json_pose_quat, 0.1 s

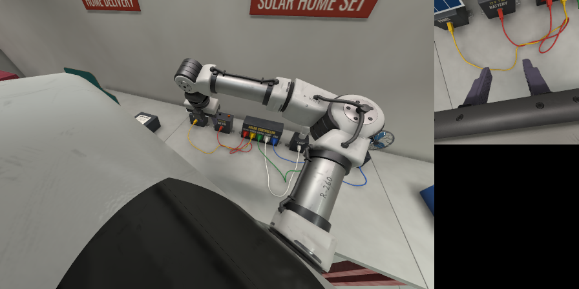R 555 411 201, 40 16 -91, 36 -93 0, 50. Base. Camera 229 56 547, 51 48 -71, 69 -73 0
{"arm": {"position": [0.555, 0.411, 0.201], "rotation": [0.042, -0.959, -0.181, -0.214], "gripper": 0.050}, "base": [0.000, 0.000, 0.000]}

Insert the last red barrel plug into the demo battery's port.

{"done": true}
